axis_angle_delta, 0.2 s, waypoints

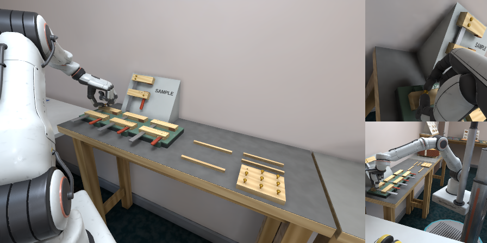R 432 578 42, 9 -3 -100, 95 -31 9, 1, tips 26 51 154, 26 82 157, 9 64 89, -14 60 80, -31 59 73. Base. Camera 95 -330 392, 65 63 -42, 72 -69 6

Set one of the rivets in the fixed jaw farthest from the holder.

position: 0.0 0.0 0.0; rotation: -0.31 0.46 -0.83 0.2; gripper: 0.4; thumb: 0.1 -0.3 0.0; index: 0.0 0.3 0.0; middle: 0.0 0.0 0.2; ring: 0.0 -0.1 0.1; little: 0.1 -0.1 0.2
base: 0.0 0.0 0.0
